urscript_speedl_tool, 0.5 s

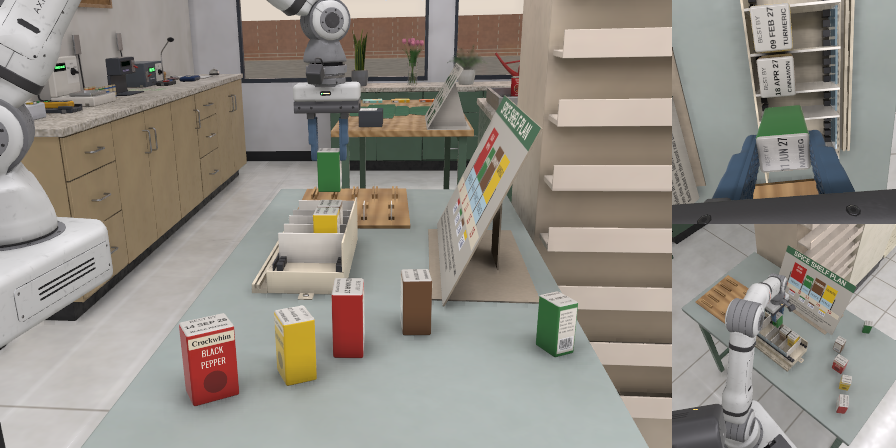R -17 216 1111, 0 100 1, -99 0 11, 39. Base. Camera 418, -1 30 95, 100 2 0

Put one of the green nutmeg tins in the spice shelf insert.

speedl(in_tool([-0.003, -0.002, 0.084, 0.00, 0.05, 0.00]), a=5)
rq_move(187)
set_base([0.000, 0.000, 0.000])
